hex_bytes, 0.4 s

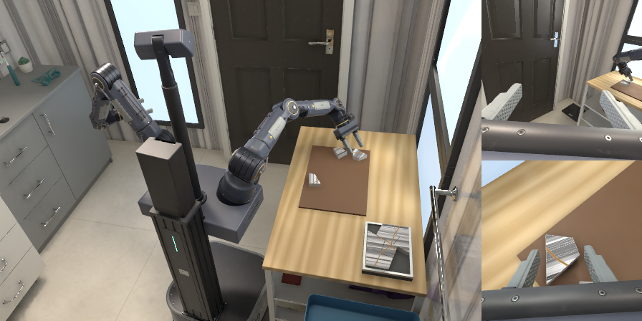R 424 1243 1525, 41 73 -55, -80 0 -60, 62. L -548 986 1642, 86 7 51, 52 -3 -86, 110. Base. Camera 2060, -6 64 77, 100 10 0

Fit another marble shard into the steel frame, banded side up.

7BD80989A800800800703802805801800800800000800800800
